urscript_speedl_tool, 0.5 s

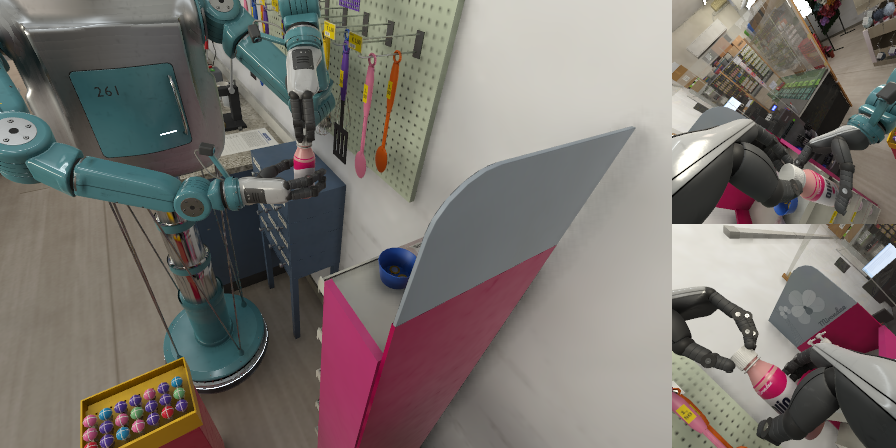R -43 367 588, 68 -5 74, 73 -7 -68, 64, tips 15 7 125, 21 87 126, 4 86 125. L -49 283 583, 4 100 -3, -16 3 99, 22, tips 15 -27 124, 21 -63 125, 4 -64 125. Camera 581, 3 66 75, 100 -5 0

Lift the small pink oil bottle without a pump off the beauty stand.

speedl(in_tool([-0.004, -0.001, 0.086, 0.00, 0.00, 0.00]), a=5) # right
rq_move(84) # right
set_thumb([0.000, 0.000, 0.000]) # right
set_index([0.000, 0.000, 0.000]) # right
set_middle([0.000, 0.000, 0.000]) # right
speedl(in_tool([0.002, 0.000, 0.001, 0.00, 0.00, 0.00]), a=5) # left
rq_move(237) # left
set_thumb([-0.002, -0.002, 0.000]) # left
set_index([0.000, 0.000, 0.000]) # left
set_middle([0.000, 0.000, 0.000]) # left
